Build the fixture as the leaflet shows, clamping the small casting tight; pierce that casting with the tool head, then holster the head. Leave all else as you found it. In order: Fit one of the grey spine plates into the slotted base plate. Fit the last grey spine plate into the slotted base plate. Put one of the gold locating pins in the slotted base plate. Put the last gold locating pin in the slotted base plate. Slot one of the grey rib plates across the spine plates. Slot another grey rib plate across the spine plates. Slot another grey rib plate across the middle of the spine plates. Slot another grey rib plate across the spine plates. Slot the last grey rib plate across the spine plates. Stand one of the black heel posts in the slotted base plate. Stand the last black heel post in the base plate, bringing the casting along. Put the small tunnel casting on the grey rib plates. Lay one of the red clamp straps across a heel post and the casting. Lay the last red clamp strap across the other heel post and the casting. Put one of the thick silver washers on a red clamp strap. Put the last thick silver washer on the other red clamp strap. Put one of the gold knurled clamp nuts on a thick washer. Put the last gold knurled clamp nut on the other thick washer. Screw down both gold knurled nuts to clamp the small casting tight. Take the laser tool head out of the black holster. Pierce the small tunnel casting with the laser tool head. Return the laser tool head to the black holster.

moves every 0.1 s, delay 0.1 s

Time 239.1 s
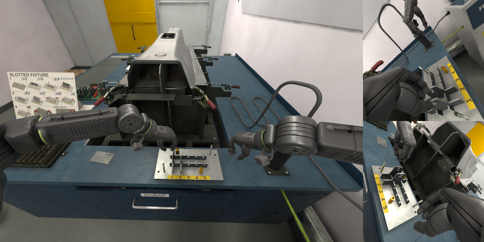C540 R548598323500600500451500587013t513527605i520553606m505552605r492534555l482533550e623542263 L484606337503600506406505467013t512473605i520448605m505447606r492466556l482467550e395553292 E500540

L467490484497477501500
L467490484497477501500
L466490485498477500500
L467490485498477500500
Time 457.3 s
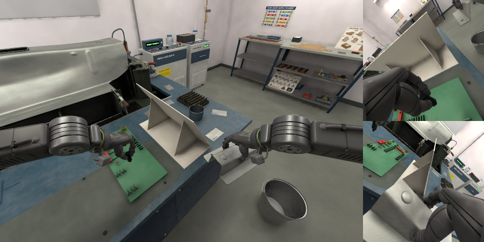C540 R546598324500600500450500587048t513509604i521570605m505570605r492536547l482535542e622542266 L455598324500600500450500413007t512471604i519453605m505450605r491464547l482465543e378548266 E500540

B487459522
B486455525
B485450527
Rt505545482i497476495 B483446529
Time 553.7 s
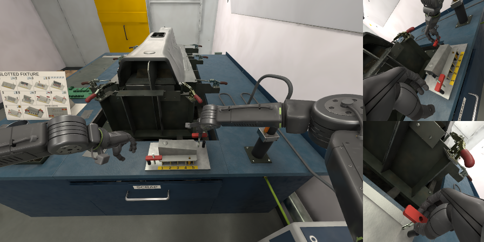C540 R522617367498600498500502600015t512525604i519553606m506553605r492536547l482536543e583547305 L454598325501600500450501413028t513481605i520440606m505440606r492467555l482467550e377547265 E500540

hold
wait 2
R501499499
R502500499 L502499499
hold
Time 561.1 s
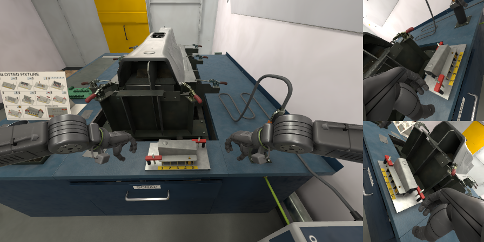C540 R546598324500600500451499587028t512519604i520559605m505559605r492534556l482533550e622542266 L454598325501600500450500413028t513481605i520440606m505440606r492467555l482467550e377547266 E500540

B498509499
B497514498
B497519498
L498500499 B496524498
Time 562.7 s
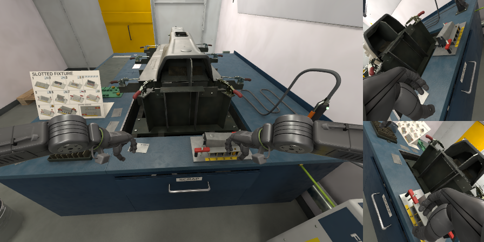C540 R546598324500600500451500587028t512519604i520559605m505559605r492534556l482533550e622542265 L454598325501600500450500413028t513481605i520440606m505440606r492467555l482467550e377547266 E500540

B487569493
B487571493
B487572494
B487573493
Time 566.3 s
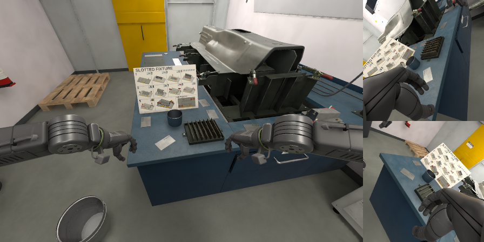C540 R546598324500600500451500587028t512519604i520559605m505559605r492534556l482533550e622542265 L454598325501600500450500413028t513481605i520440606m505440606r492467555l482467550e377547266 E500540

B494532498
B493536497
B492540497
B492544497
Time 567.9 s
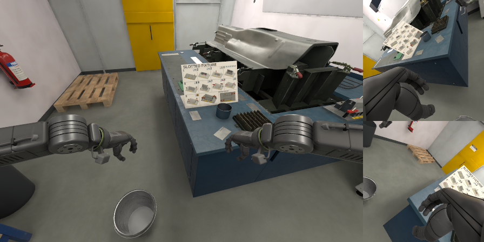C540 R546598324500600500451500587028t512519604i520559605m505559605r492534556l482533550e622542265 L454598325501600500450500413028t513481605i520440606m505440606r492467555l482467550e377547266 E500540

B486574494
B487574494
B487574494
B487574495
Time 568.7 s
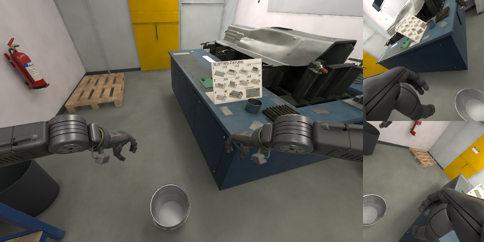C540 R546598324500600500451500587028t512519604i520559605m505559605r492534556l482533550e622542266 L454598325501600500450500413028t513481605i520440606m505440606r492467555l482467550e377547266 E500540

B488566495
B488564495
B488561496
B489558496
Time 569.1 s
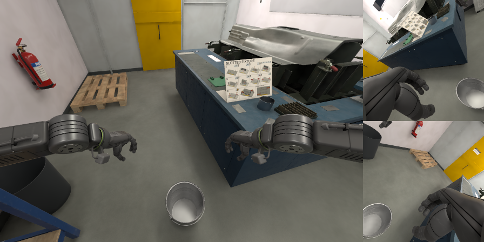C540 R546598324500600500451500587028t512519604i520559605m505559605r492534556l482533550e622542265 L454598325501600500450500413028t513481605i520440606m505440606r492467555l482467550e378547266 E500540

B490555496
B491552496
B491548496
B492544496
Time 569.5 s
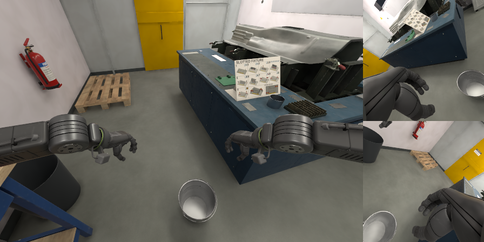C540 R547598324500600500451500587028t512519604i520559605m505559605r492534556l482533550e623542265 L454598325501600500450500413028t513481605i520440606m505440606r492467555l482467550e378547266 E500540

B493540497
B493536497
B494532498
B495527498
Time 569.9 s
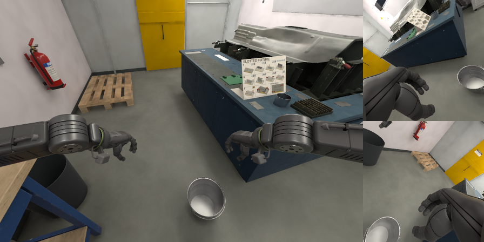C540 R547598324500600500451500587028t512519604i520559605m505559605r492534556l482533550e623542266 L454598325501600500450500413028t513481605i520440606m505440606r492467555l482467550e378547266 E500540

B496522498
B497517499
B498512499
B498508499
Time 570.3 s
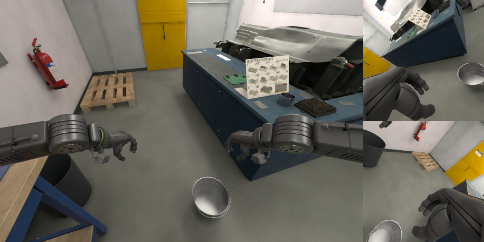C540 R547598324500600500451500587028t512519604i520559605m505559605r492534556l482533550e623542266 L454598325501600500450500413028t513481605i520440606m505440606r492467555l482467550e378547266 E500540

hold
hold
hold
hold
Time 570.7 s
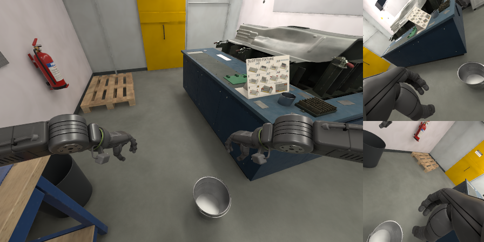C540 R546598324500600500451500587028t512519604i520559605m505559605r492534556l482533550e622542266 L454598325501600500450500413028t513481605i520440606m505440606r492467555l482467550e377547266 E500540

hold
hold
hold
B503502499
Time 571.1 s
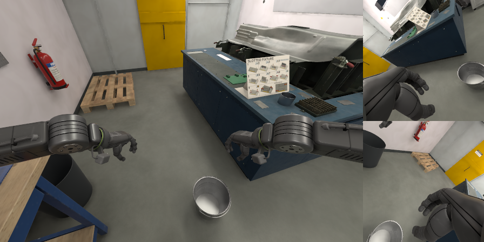C540 R546598324500600500451500587028t512519604i520559605m505559605r492534556l482533550e622542265 L454598325501600500450500413028t513481605i520440606m505440606r492467555l482467550e377547266 E500540

B507506496
B511510493
B516514491
B520517489
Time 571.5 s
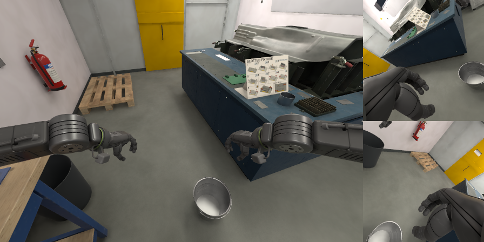C540 R546598325500600500451500587028t512519604i520559605m505559605r492534556l482533550e622542266 L454598325501600500450500413028t513481605i520440606m505440606r492467555l482467550e377547267 E500540

B525521487
B529524484
B533527482
B536530480
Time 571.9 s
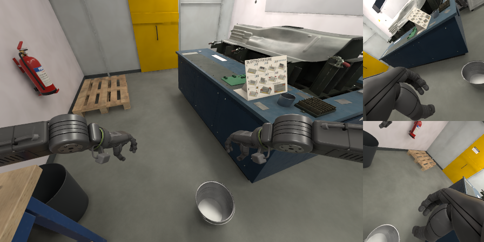C540 R546598325500600500451500587028t512519604i520559605m505559605r492534556l482533550e622542266 L454598325501600500450500413028t513481605i520440606m505440606r492467555l482467550e377547267 E500540

B540533478
B543536476
B546538475
B549540473
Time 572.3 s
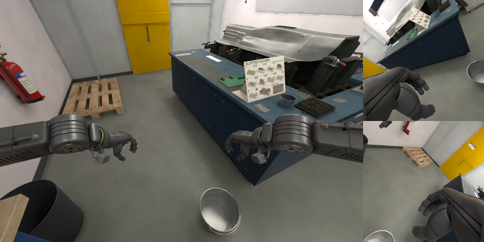C540 R546598325500600500451500587028t512519604i520559605m505559605r492534556l482533550e622542266 L454598325501600500450500413028t513481605i520440606m505440606r492467555l482467550e377547267 E500540

B552542472
B553544471
B555545470
B556546469
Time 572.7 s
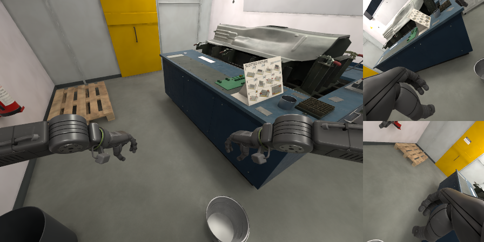C540 R546598324500600500451500587028t512519604i520559605m505559605r492534556l482533550e622542266 L454598325501600500450500413028t513481605i520440606m505440606r492467555l482467550e377547266 E500540

B557546469
B558547469
B558547469
B557547469
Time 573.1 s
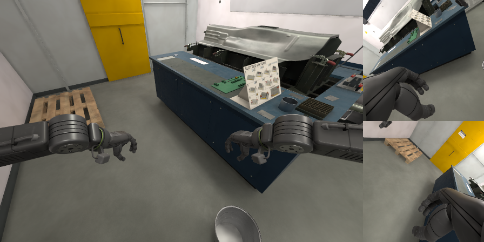C540 R546598324500600500451500587028t512519604i520559605m505559605r492534556l482533550e622542266 L454598325501600500450500413028t513481605i520440606m505440606r492467555l482467550e377547266 E500540

B557546469
B556545469
B555544470
B553543471
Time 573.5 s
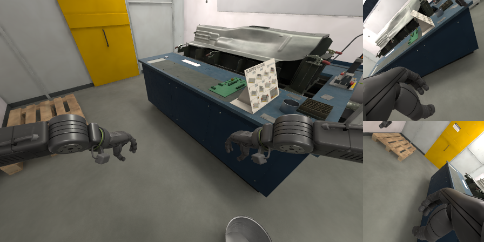C540 R546598324500600500451500587028t512519604i520559605m505559605r492534556l482533550e622542265 L454598325501600500450500413028t513481605i520440606m505440606r492467555l482467550e378547266 E500540

B550541473
B548539474
B545537475
B542535477
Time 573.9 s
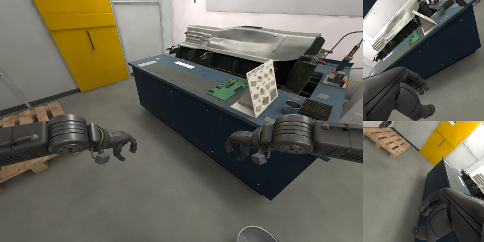C540 R546598324500600500451500587028t512519604i520559605m505559605r492534556l482533550e623542265 L454598325501600500450500413028t513481605i520440606m505440606r492467555l482467550e378547266 E500540

B539532479
B535529481
B531526483
B527523485
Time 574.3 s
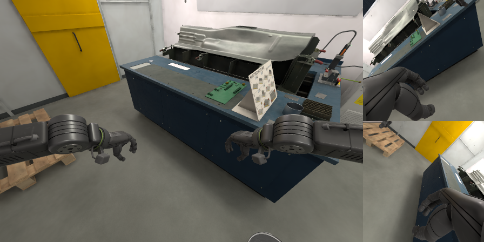C540 R546598324500600500451500587028t512519604i520559605m505559605r492534556l482533550e623542265 L454598324501600500450500413028t513481605i520440606m505440606r492467555l482467550e378547265 E500540

B523520487
B519516489
B514512492
B510508495
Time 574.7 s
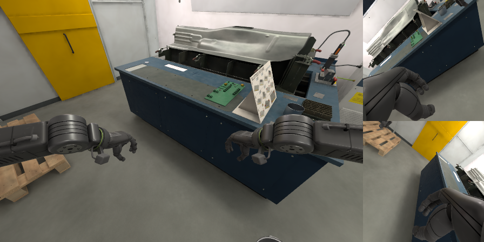C540 R547598324500600500451500587028t512519604i520559605m505559605r492534556l482533550e623542264 L454598324501600500450500413028t513481605i520440606m505440606r492467555l482467550e378547264 E500540

B505504497
B502502499
B504504498
B508507496
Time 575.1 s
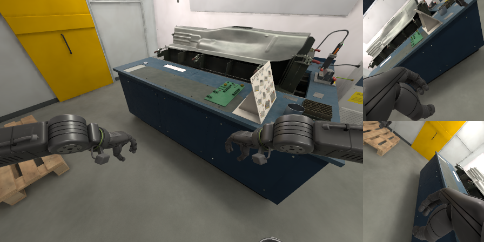C540 R546598324500600501451499587028t512519604i520559605m505559605r492534556l482533550e622542266 L454597325501600500450500413028t513481605i520440606m505440606r492467555l482467550e377547267 E500540

B513511493
B518515491
B522518488
B526522486
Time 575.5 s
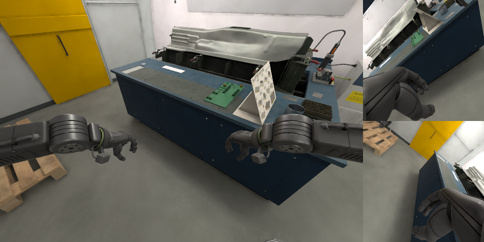C540 R546598325500600500451500587028t512519604i520559605m505559605r492534556l482533550e622542266 L454598325501600500450500413028t513481605i520440606m505440606r492467555l482467550e377547266 E500540

B530525484
B534528482
B537531480
B541534479
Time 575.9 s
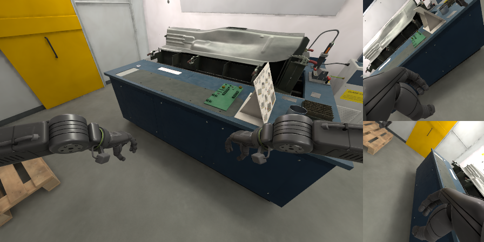C540 R546598325500600500451500587028t512519604i520559605m505559605r492534556l482533550e622542266 L454598325501600500450500413028t513481605i520440606m505440606r492467555l482467550e377547267 E500540

B544536477
B547539475
B549541474
B552542473
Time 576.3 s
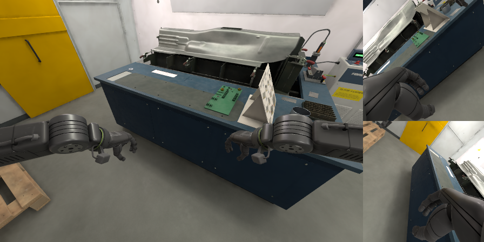C540 R546598325500600500451500587028t512519604i520559605m505559605r492534556l482533550e622542266 L454598325501600500450500413028t513481605i520440606m505440606r492467555l482467550e377547267 E500540

B554543472
B555545471
B556546470
B557547470
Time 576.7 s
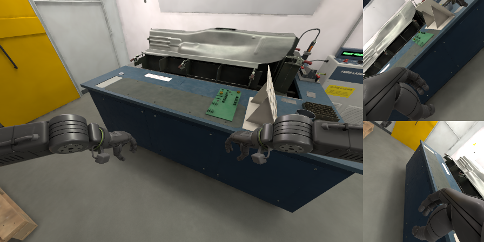C540 R546598324500600500451500587028t512519604i520559605m505559605r492534556l482533550e622542266 L454598325501600500450500413028t513481605i520440606m505440606r492467555l482467550e377547266 E500540

B558547470
B558547470
B558547470
B557547470
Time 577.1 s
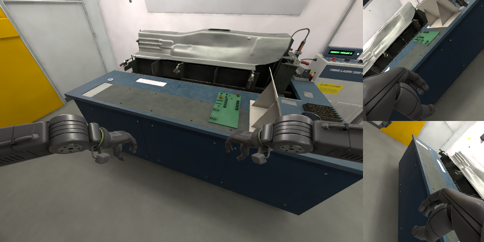C540 R546598324500600500451500587028t512519604i520559605m505559605r492534556l482533550e622542266 L454598325501600500450500413028t513481605i520440606m505440606r492467555l482467550e377547266 E500540

B556546471
B555544471
B553543472
B551542473
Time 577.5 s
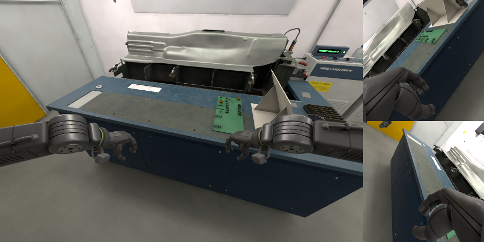C540 R546598324500600500451500587028t512519604i520559605m505559605r492534556l482533550e622542265 L454598325501600500450500413028t513481605i520440606m505440606r492467555l482467550e378547266 E500540

B548540475
B545537476
B543535478
B540532479
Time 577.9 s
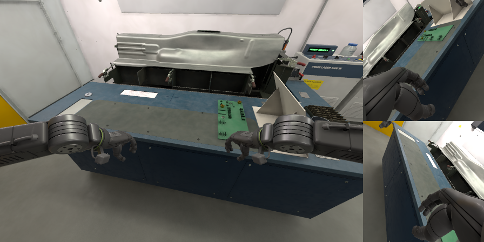C540 R546598324500600500451500587028t512519604i520559605m505559605r492534556l482533550e623542265 L454598325501600500450500413028t513481605i520440606m505440606r492467555l482467550e378547266 E500540

B536530481
B532527483
B528524485
B524520487
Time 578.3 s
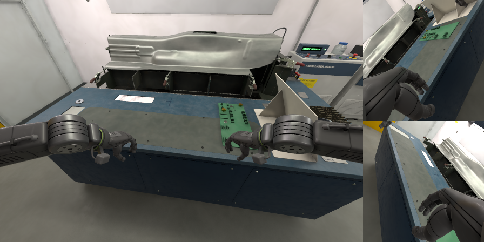C540 R547598324500600500451500587028t512519604i520559605m505559605r492534556l482533550e623542265 L454598324501600500450500413028t513481605i520440606m505440606r492467555l482467550e378547266 E500540

B519516490
B515513492
B511509494
B507505496
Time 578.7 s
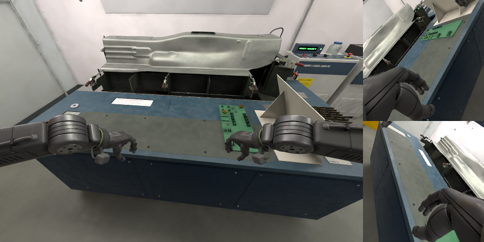C540 R546598324500600500451500587028t512519604i520559605m505559605r492534556l482533550e623542265 L454598324501600500450500413028t513481605i520440606m505440606r492467555l482467550e378547266 E500540

hold
hold
hold
hold
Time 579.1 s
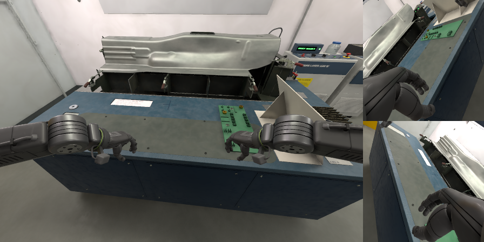C540 R546598324500600500451500587028t512519604i520559605m505559605r492534556l482533550e622542266 L454598325501600500450500413028t513481605i520440606m505440606r492467555l482467550e377547266 E500540

hold
B501500500
B508501497
B520503494
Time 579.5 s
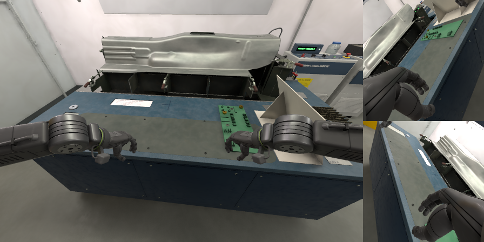C540 R546597325500600501451499587028t512519604i520559605m505559605r492534556l482533550e622542267 L454598325501600500450500413028t513481605i520440606m505440606r492467555l482467550e377547267 E500540

B532505490
B542506488
B550506486
B554507484
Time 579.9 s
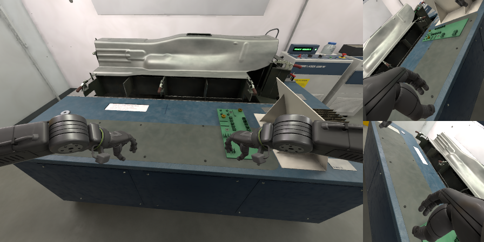C540 R546598325500600500451500587028t512519604i520559605m505559605r492534556l482533550e622542266 L454598325501600500450500413028t513481605i520440606m505440606r492467555l482467550e378547267 E500540

B553507483
B550506485
B545506487
B536505489
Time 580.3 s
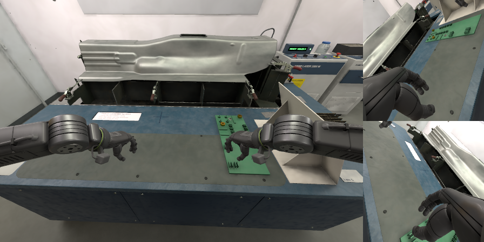C540 R546598324500600500451500587028t512519604i520559605m505559605r492534556l482533550e622542265 L454598324501600500450500413028t513481605i520440606m505440606r492467555l482467550e377546265 E500540

B525503492
B512501496
hold
hold
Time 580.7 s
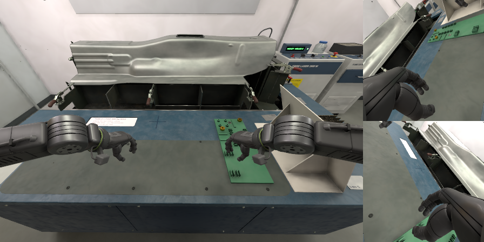C540 R546598323500600500451500587028t512519604i520559605m505559605r492534556l482533550e622542264 L454598324501600500450500413028t513481605i520440606m505440606r492467555l482467550e377547265 E500540

hold
hold
hold
hold
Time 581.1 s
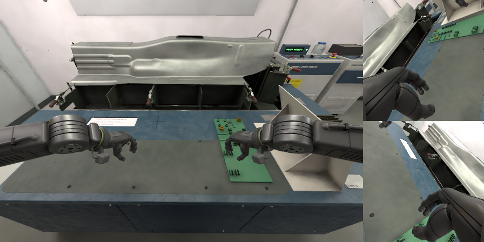C540 R546598324500600500451500587028t512519604i520559605m505559605r492534556l482533550e622542265 L454598325501600500450500413028t513481605i520440606m505440606r492467555l482467550e377547266 E500540

hold
hold
hold
hold
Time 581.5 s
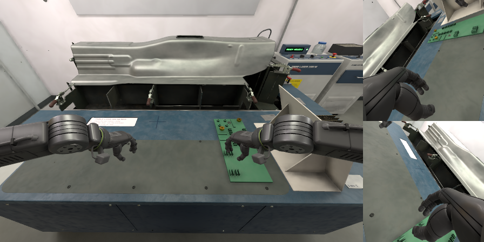C540 R546598324500600500451500587028t512519604i520559605m505559605r492534556l482533550e622542266 L454598325501600500450500413028t513481605i520440606m505440606r492467555l482467550e377547266 E500540

Ri500501500
Rt500496501i499506502m499496497
Rt500486502i497516502m499485486
Rt501477500i495524499m499477469
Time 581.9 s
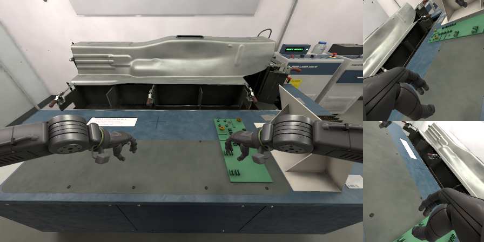C540 R546598324500600500451500587033t512514606i519567607m505553600r492534556l482533550e622542265 L454598325501600500450500413028t513481605i520440606m505440606r492467555l482467550e377547266 E500540

Rt501476498i495522497m500484468
Ri496514497m501494474
Rm501500488
Rt500497499m501500493
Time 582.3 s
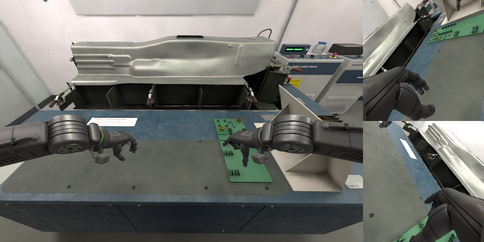C540 R546598324500600500451500587060t513491604i513589604m505537565r492534556l482533550e622542265 L454598325501600500450500413028t513481605i520440606m505440606r492467555l482467550e377547266 E500540

hold
R501500503500499500500t500507501i500496501
R506503517500496500500t500510498i500491500
R511507532500493500500t500514493i500489496
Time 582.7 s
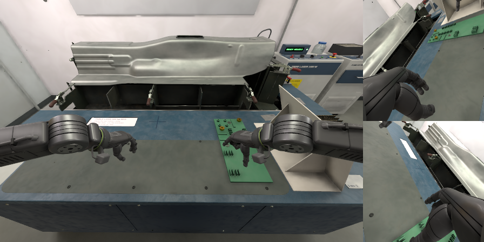C540 R547598326500600500449500586052t513496604i513584605m506537562r492534556l482533550e622542266 L454598325501600500450500413028t513481605i520440606m505440606r492467555l482467550e377547266 E500540

R516510547500490500500t500513487i500487488
R518511555500488500500t500511489i500489488
R519512559501488500500t500510493i500490492
R520513560501487500500t501509497i501490497e480504533
